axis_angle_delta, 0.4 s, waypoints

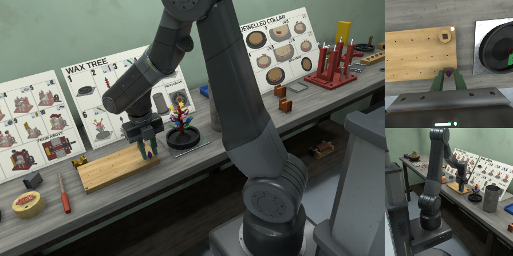R 439 167 41, 0 0 -100, 2 -100 0, 25. Base. Camera -280 338 584, 76 -35 -54, -47 -88 -10

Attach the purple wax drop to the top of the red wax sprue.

position: 0.0 0.0 -0.1; rotation: 1.00 -0.08 0.00 0.5; gripper: 0.0
base: 0.0 0.0 0.0
